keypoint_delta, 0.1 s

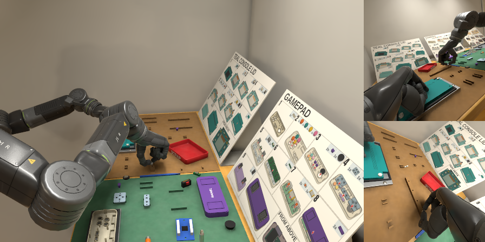R -94 523 857, 0 100 0, 72 0 69, 0, tips 17 35 107, 19 54 108, 6 45 62, -10 43 56, -22 42 51. L -227 513 1038, 40 76 -52, -86 51 9, 0, tips 21 -44 80, 17 -50 125, 6 -43 74, -10 -40 66, -22 -39 60. Base. Camera 538, 0 41 91, 100 1 0

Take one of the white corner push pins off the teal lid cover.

R500504500496499498503499504t501505497i501496498m500500500r500500500l500500500 L501503499498501501498502501t500500500i499495500m500500500r500500500l500500500 B500500500
